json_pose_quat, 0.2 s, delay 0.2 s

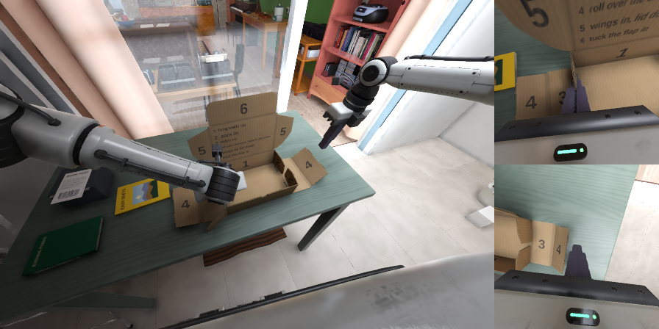R 531 -385 893, 12 12 -99, 16 -98 -10, 0. L 474 11 819, 55 7 -83, 12 -99 0, 2. Base. Head -12 49. Camera 145 -16 1297, 65 -14 -75, -21 -98 0
{"right": {"position": [0.531, -0.385, 0.893], "rotation": [0.054, -0.994, -0.075, -0.064], "gripper": 0.000}, "left": {"position": [0.474, 0.011, 0.819], "rotation": [0.018, -0.955, -0.055, -0.290], "gripper": 0.002}, "base": [0.000, 0.000, 0.000], "head": [-0.209, 0.849]}

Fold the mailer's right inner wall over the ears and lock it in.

{"right": {"position": [0.532, -0.379, 0.856], "rotation": [0.071, -0.993, -0.074, -0.064]}, "left": {"position": [0.474, 0.013, 0.809], "rotation": [0.023, -0.956, -0.054, -0.287], "gripper": 0.000}, "head": [-0.211, 0.849]}
